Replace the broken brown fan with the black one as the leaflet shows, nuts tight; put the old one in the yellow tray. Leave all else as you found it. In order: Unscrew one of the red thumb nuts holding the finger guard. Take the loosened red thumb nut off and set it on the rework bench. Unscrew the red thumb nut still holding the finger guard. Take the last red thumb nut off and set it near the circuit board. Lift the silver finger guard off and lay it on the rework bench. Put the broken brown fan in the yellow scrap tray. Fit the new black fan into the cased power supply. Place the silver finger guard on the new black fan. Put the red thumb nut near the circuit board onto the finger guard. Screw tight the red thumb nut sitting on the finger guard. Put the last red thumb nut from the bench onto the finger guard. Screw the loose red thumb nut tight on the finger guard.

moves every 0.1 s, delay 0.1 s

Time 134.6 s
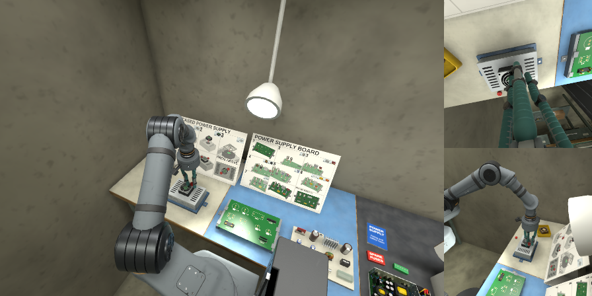C542 R463698406500600500598500521030e460586361

R499500500500445500500
R500500500500444500500
R500500500500444500500
R500500500500445500500
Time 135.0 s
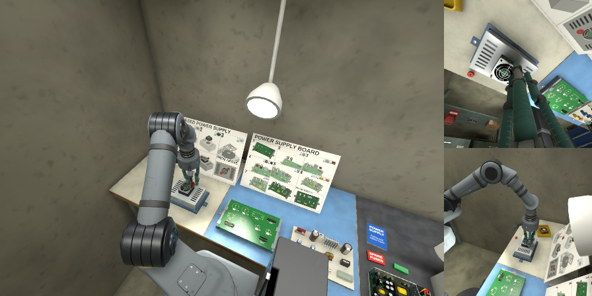C542 R463698406500600500541500591030e461584363

R500500500499445500500e501497502
R500500500499445500500
R500500500500448501500
R501500500500467501500
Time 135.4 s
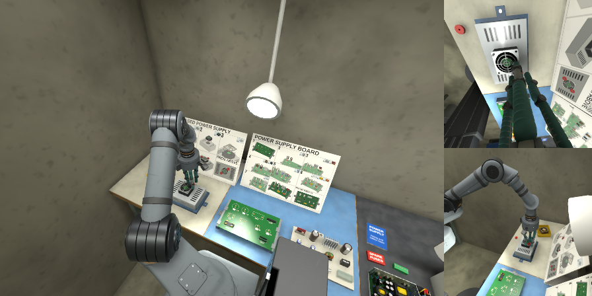C542 R463698406500600499470501595030e461583364

hold
hold
hold
hold
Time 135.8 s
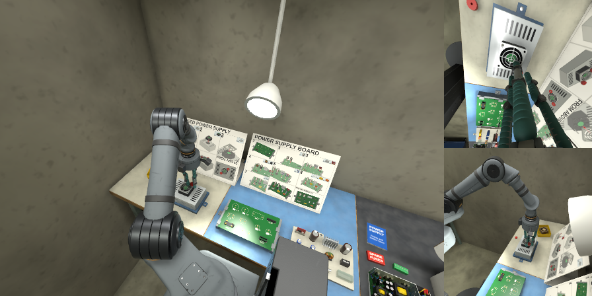C542 R464698406500600499444500583030e462582365

R500500500500502500483
R500500500500507500500
R499500500500524499500
R500500500500542499500
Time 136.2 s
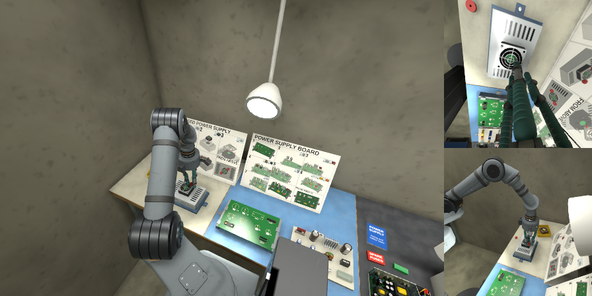C542 R463698406500600499448500585026e462582365

R500500500500550500500
R500500500500552500500
R500500500500552500500
R500500500500552500490
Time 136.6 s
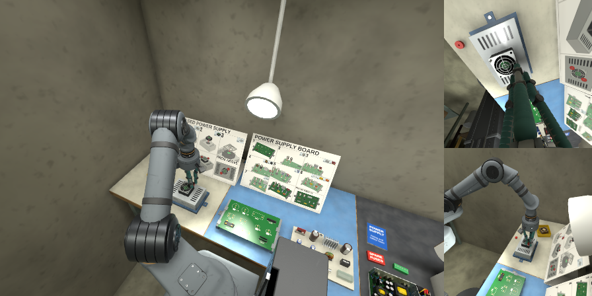C542 R463698406500600499514501599020e461583363

R500500500500552500500e498506494
R500500500500552499500
R500500500500552499500
R500500500500552500500
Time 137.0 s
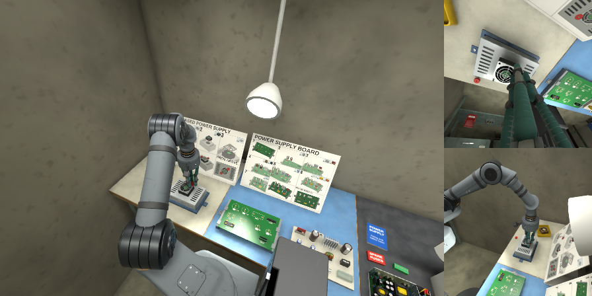C542 R463698406500600499580501561020e460586362

R500500500501552500500
R500500500501552500500
R500500500500552500500
R500500500500551499500
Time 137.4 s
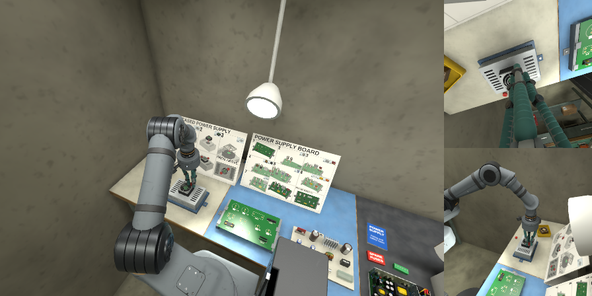C542 R463698406500600499599500487020e460587360

R500500500500551499500
R500500500500552500500
R500500500500552500500
R500500500500552499500
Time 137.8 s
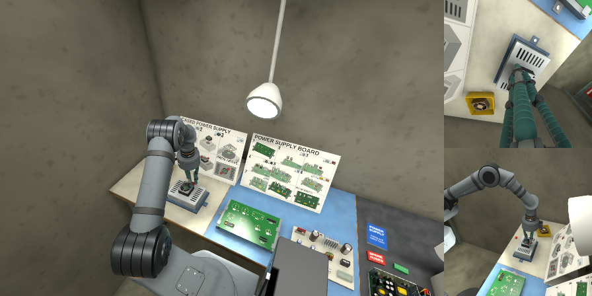C542 R463698406500600499554499416020e460589359

R500500500500553499500
R500500500501553500500e499506495
R500500500501553500500
R500500500500553500500
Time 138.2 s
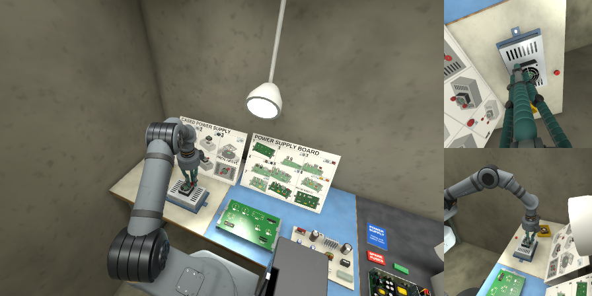C542 R463697406500600499490499401020e459590358

R500500500500553500500
R500500500500554499500
R500500500500554499500
R500500501500551500500
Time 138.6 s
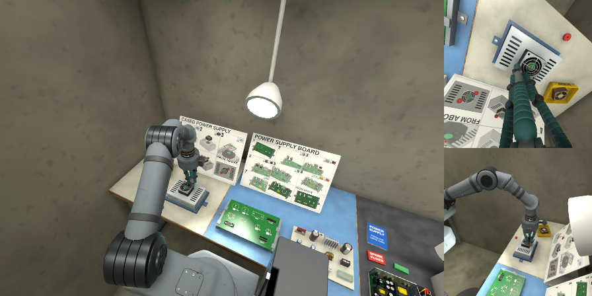C542 R463697406500600500418500443020e458592356

R500500501500533500500
R500500501500514500500
hold
hold
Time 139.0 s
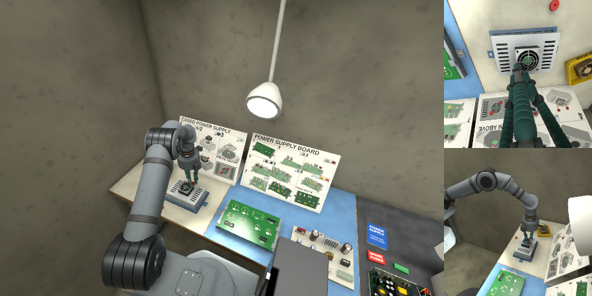C542 R463697406500600499403500477021e458593356

R501500501500501500510
hold
hold
hold
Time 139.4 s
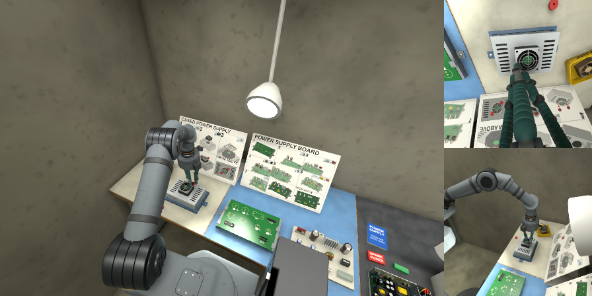C542 R463697406500600499402500478030e459593356

R500500499
R499497499500494500500
R499493499500486500500
R496489498500474500500
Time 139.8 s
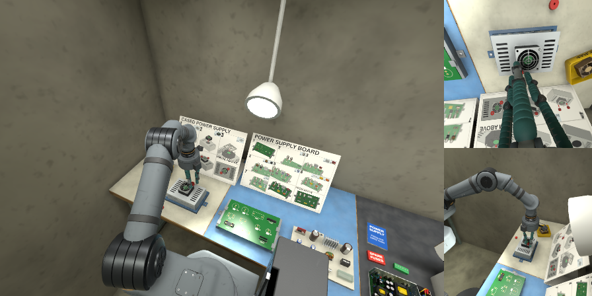C542 R463696406500600499404500472031e459592356

R491486496500462500513
R483488491500452500500e489489489
R475492487500446500500
R468499484500443500500
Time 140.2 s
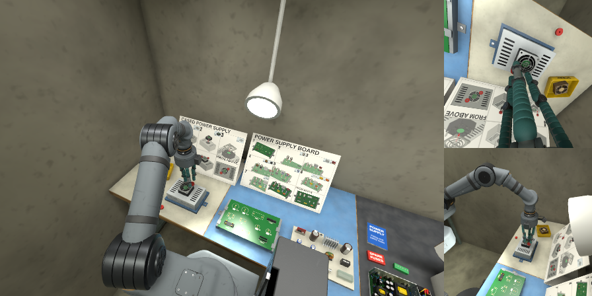C542 R458692403500600500437500422039e454588352

R464504482500443500500
R462507481500443500500
R462506480500442500500
R463506480500442500500
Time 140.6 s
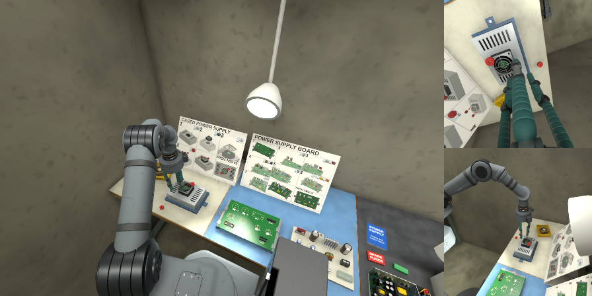C542 R443694395500600500518500402044e445585346

R464508481499443500500
R469513484499443500500
R476519488500443501500
R485526492500446501500
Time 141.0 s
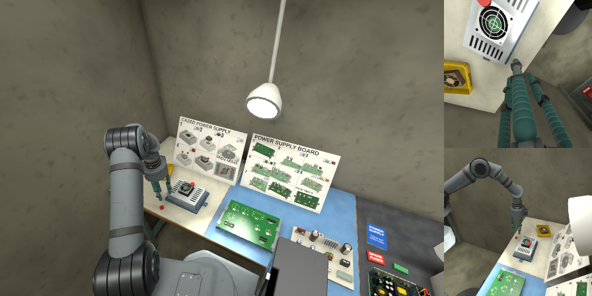C542 R429697389501600500581500441044e438585344

R492530496500451500500
R497528499500461500500
R499523500500472501500
R500515500500484501500e501512502
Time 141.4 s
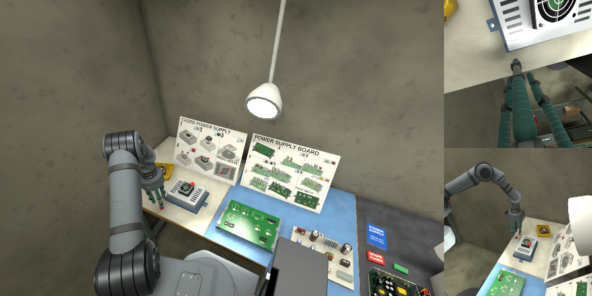C542 R425710386500600500599500514044e434592349

R501507500500494500500e500509500
R500502499e499502501
Re499499502
hold
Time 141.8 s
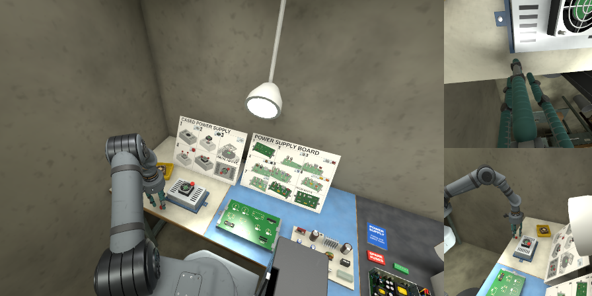C541 R425713386500600500597500524044e434595349

hold
hold
hold
R500505500
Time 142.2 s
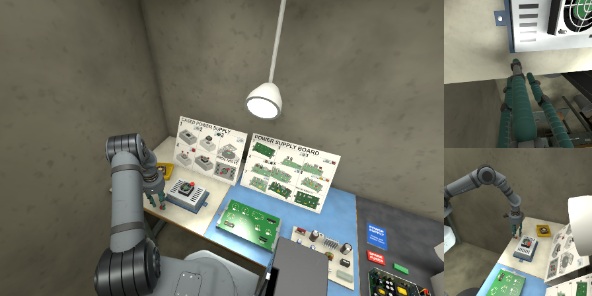C542 R425713386500600500597500523044e434594349

R501509500
R501511500
R500511500500500500469
R500508499
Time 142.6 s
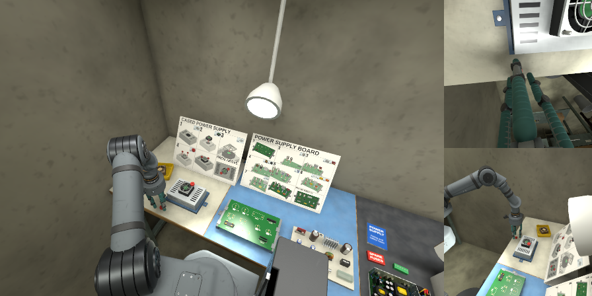C542 R425716386500600500597500523044e434596350

R500504500
R500502500
hold
hold
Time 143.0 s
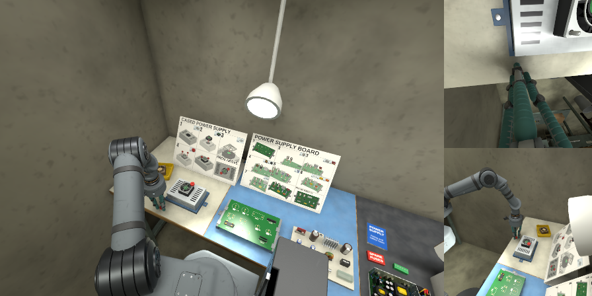C542 R425719386500600500597500523022e434598351

R500497500500495500500
R500494500500488500500
R500487499500479500500
R500480500500470500490
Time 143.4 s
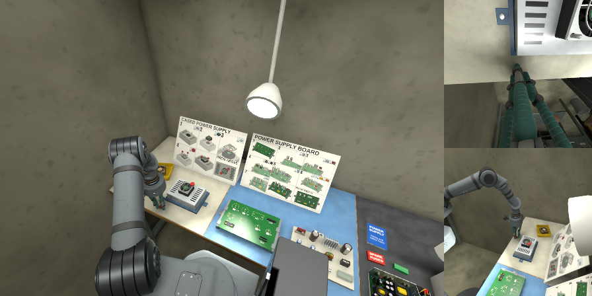C542 R425717386500600500594500535020e434595350

R500472500500459500500
R502468501499450500500
R506467504499446499500
R511469507499444499500
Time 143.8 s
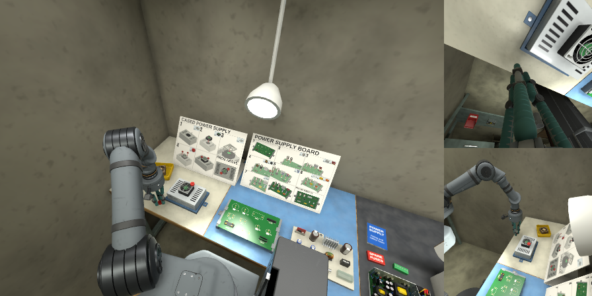C542 R425706386500600501561500579020e435587349

R517474511500443500500e514484501
R523480514500443500500e517489506
R528485518500444500500
R530490520500445499500
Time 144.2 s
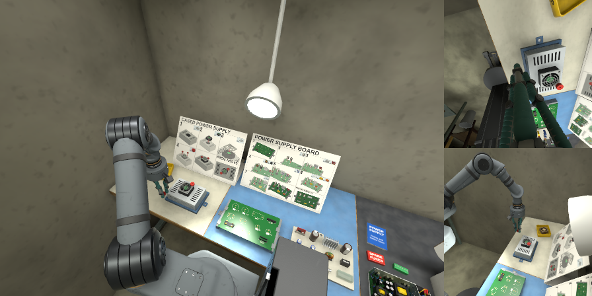C541 R434694392500600501472499596020e443578351

R528495519500449500500
R523498515500456500500
R516501510500466500500
R510503507501476499500
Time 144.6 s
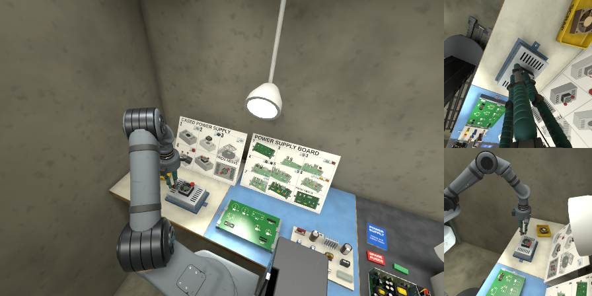C542 R445692399499600500416500555020e451577357

R505504504501487499500
R501504501500494500500
hold
hold
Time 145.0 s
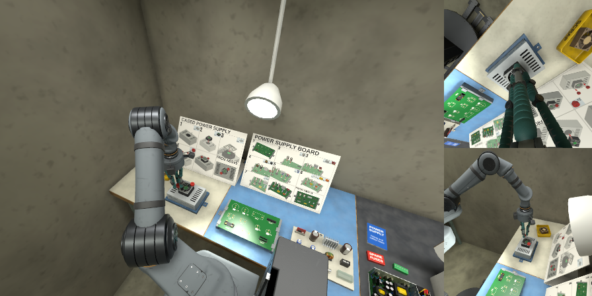C542 R447693400500600500408500539020e451578358

hold
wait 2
R500502500
R500504500
R500504501
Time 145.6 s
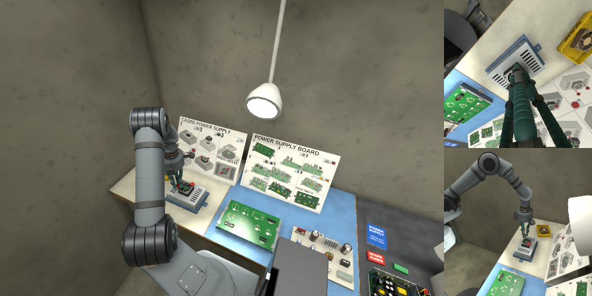C542 R447694400500600500408500539020e451578359

R500504501
R500505500
R500505500
R501505500
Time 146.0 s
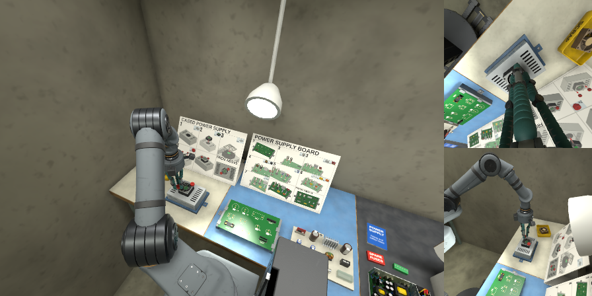C542 R447696400500600500408500539020e451580360

R500504500500504500500
R501502500500523500500
R501501500500544500500
R501501500500554500500
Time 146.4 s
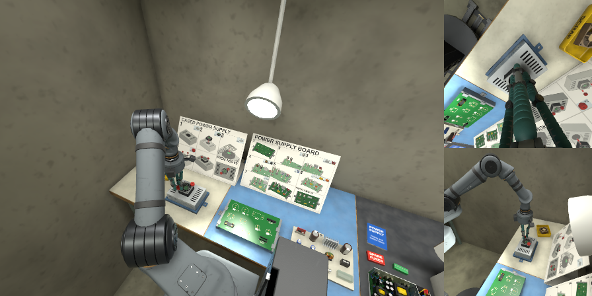C542 R447697400500600500414500552020e451580360

R501501500500556500500
R501501500500556500500
R501501501500556500500e498508494
R501501501499556500500
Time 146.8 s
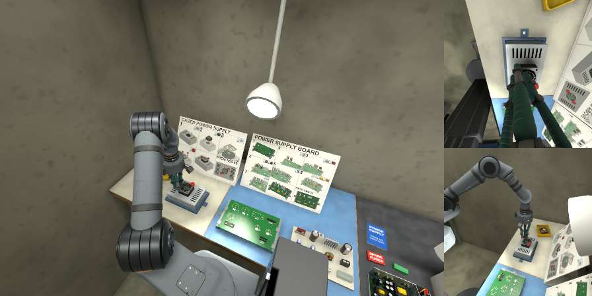C542 R447697400500600500490500599020e450583357

R501501500500556500500
R501501501500556500500
R501501501500556500500
R501501501500555500500
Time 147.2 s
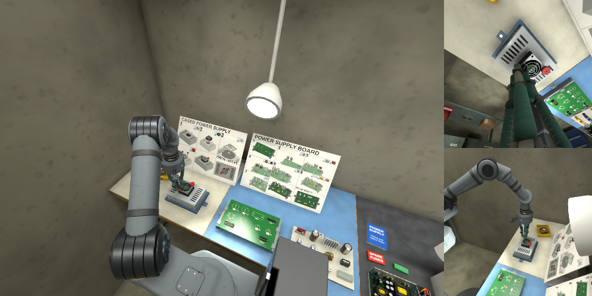C542 R447697400500600500567500574020e450584356

R501501501500555500500
R501501501500556500500
R501501501500556500500
R501501501500556500500
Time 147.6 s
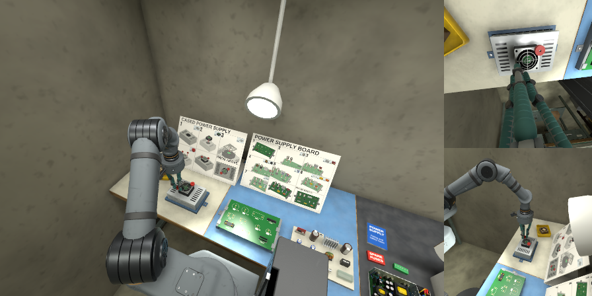C541 R447697400500600500599500511020e449586355

R501501501500556500500
R501501501500556500500
R501501501500556500500
R501501501500556500500e499509494
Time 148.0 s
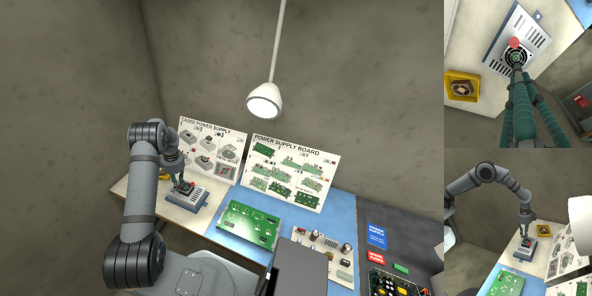C541 R447697400500600500567500426020e449588353

R501501501500556500500
R501501500500556500500
R501501501500556500500
R501501501500556500500
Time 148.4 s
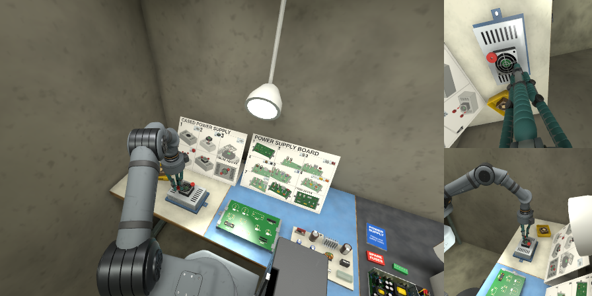C541 R447698400500600500500500400020e449591352

R501501501500556500500
R501501500500556500500
R501501500500556500500
R501501500500556500500
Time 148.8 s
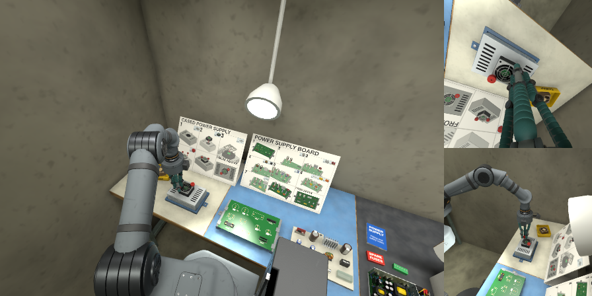C542 R447698400500600500419500441020e449593350

R501501501500552500500
R501501501499533500500
hold
hold
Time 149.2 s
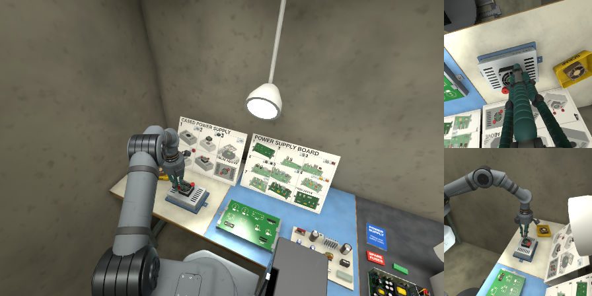C541 R447698400500600500400500496020e449594350

R501501500500500500500
hold
hold
R501501500500497500510
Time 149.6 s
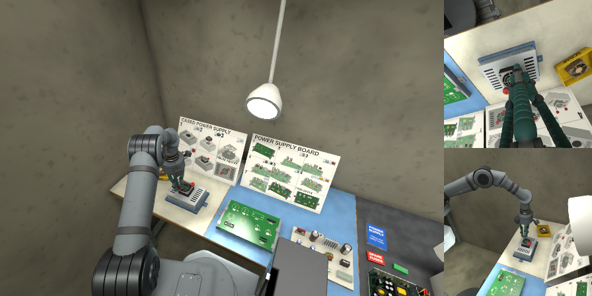C542 R447698400500600500400500498020e449594349

R501501500500492500500
R500501501500474500500
R499500500500455500500
R499499500500446500500
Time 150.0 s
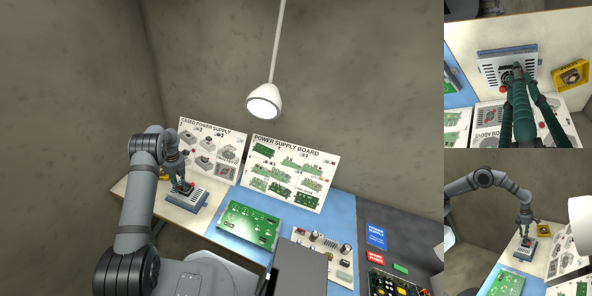C542 R447698400500600500404500472030e449594350

R500499500500445500500
R500500500500445500500e500497501
R500500500500445500500
R499500500500445500500
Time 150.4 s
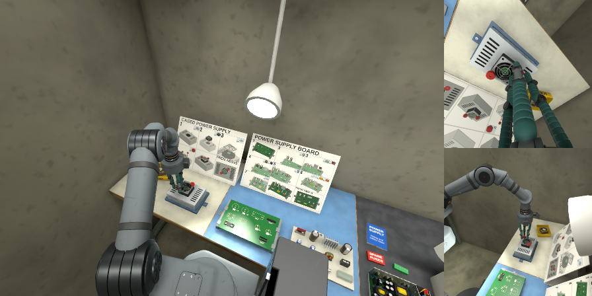C542 R447697400500600500455500410030e449591351

R500500500500445500500
R500500500500445500500
R500500500500445501500
R500500500499445500500
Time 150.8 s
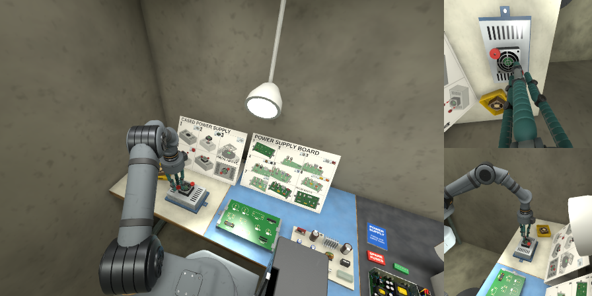C542 R447697400500600500545500411030e449588353

R500500500500445500500
R500500500500445500500
R500500500500445500500e500500502
R500500500499445500500
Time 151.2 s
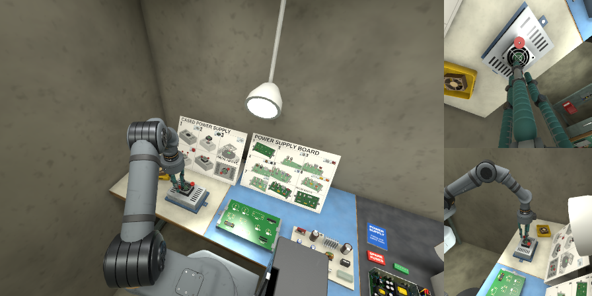C542 R447697400500600500593500463030e449587354

R500500499499445500500
R500501500500445501500
R500500500500445501500
R500499500500445500500
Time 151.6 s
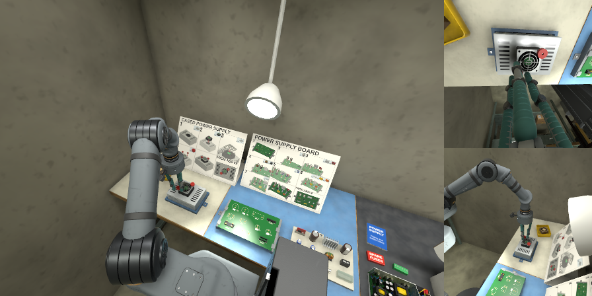C542 R447698400500600500585500552030e449585355

R500500500500445500500
R500501500500445500500
R500500501500445500500
R500499500500445500500
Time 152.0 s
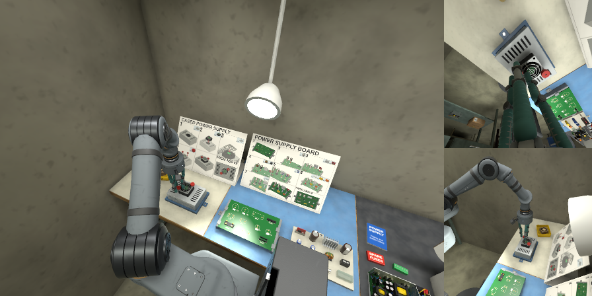C542 R447698400500600500529500596030e450584357

R501500499499445500500
R500500500500445500500
R500500501500445500500
R500500500500445500500e501499502
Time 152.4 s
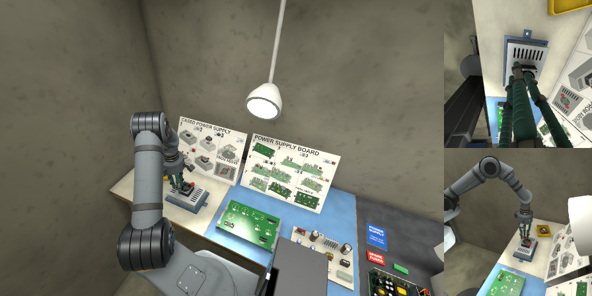C542 R447698400500600500450500586030e451582359

R500500500500449500500
R500500499500468500500
R500500500
hold
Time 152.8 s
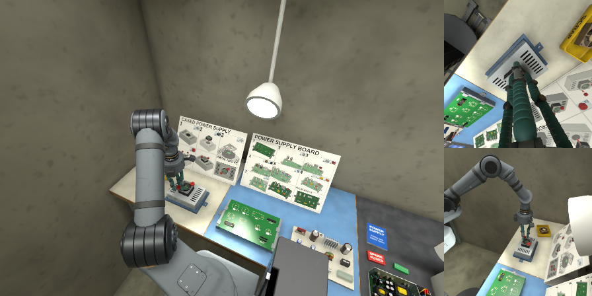C542 R447697400500600500410500543030e451580360

hold
R500499500500502500483
R500499500500507500500
R500499500500526500500
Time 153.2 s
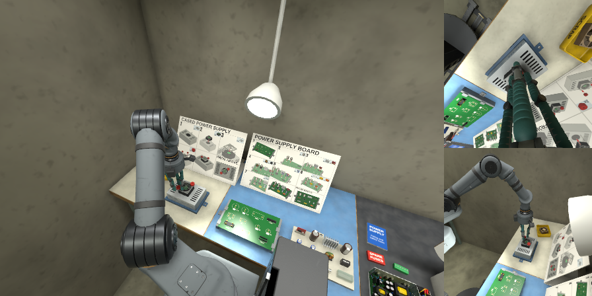C542 R447697400500600500412500547024e451580359

R500500500500545500500
R500500501500554500500
R500500501500555500500
R501500501500555500500
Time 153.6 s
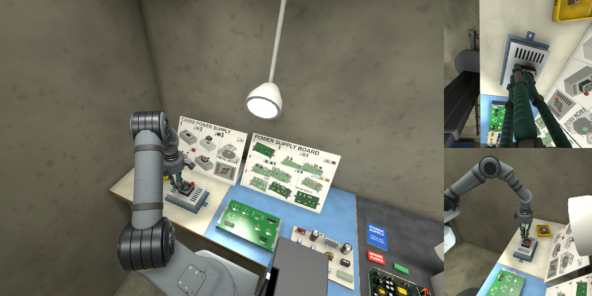C542 R447697400500600500467500594020e450582358

R501500501500555500490
R501500501500555500500
R501500501500556500500
R501500501500556500500e499505494
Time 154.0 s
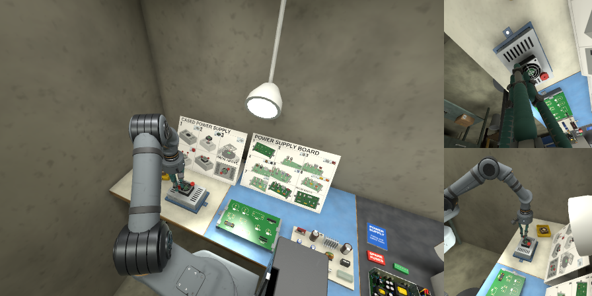C542 R447697400500600499547501588020e450583357

R501500501500555499500
R501500501500555499500
R501500501500555500500
R501500501500555500500
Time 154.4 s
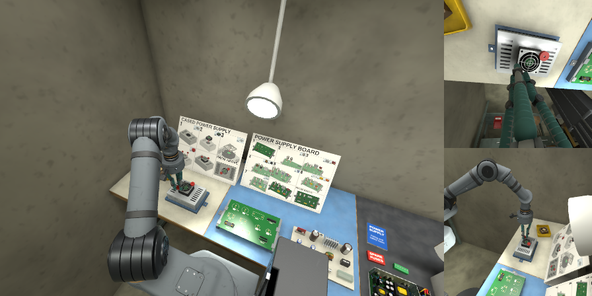C542 R447697400500600499597500525020e450585355

R501500501500555499500
R501500501500556499500
R501500501500556499500
R501500501501555499500
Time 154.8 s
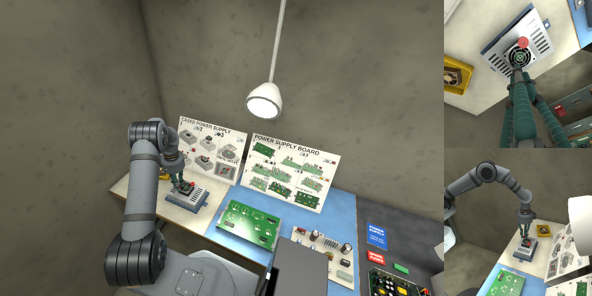C542 R447697400500600499584500445020e449587354

R501500501501555499500e498506494
R501500501500555499500
R501500501500555499500
R501500501500555499500
